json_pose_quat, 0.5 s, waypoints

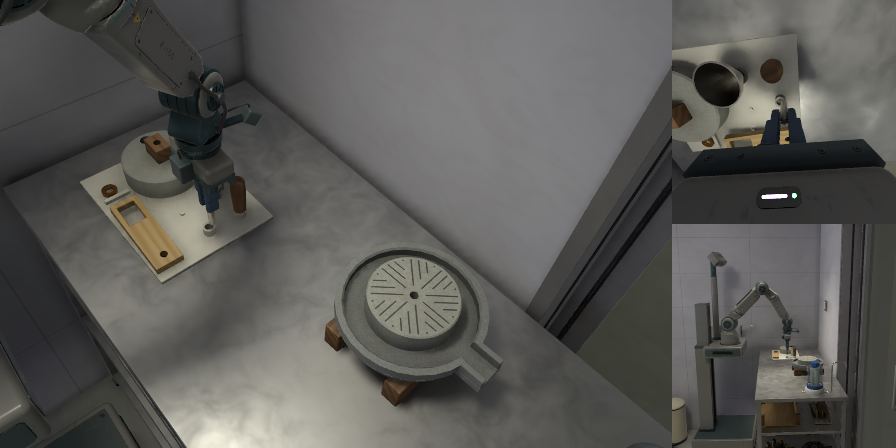R 518 68 93, 0 0 -100, 0 -100 0, 11. Base. Camera 235 -525 807, 45 46 -77, 76 -64 6
{"arm": {"position": [0.518, 0.068, 0.093], "rotation": [0.002, 1.000, 0.000, -0.002], "gripper": 0.011}, "base": [0.000, 0.000, 0.000]}

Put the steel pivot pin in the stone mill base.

{"arm": {"position": [0.585, -0.098, 0.163], "rotation": [-0.001, 1.000, -0.001, -0.007], "gripper": 0.000}}
